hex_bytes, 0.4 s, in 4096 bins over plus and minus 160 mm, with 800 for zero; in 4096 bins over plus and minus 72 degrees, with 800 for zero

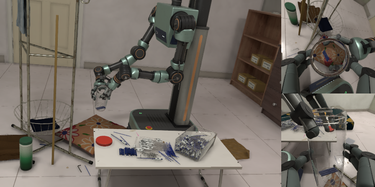R -163 728 1761, 22 44 -87, -97 0 -25, 74, tips 0 -47 145, 12 44 146, -12 44 146. L -149 676 1728, -52 76 39, 5 -42 90, 80, tips 0 52 145, 12 -45 147, -12 -44 147. Camera 862, 5 35 93, 99 -13 0

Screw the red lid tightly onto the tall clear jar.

80080080080080080087B8008008008008008008008008008B77BE65C80B7F480028B800882801800755800800749800
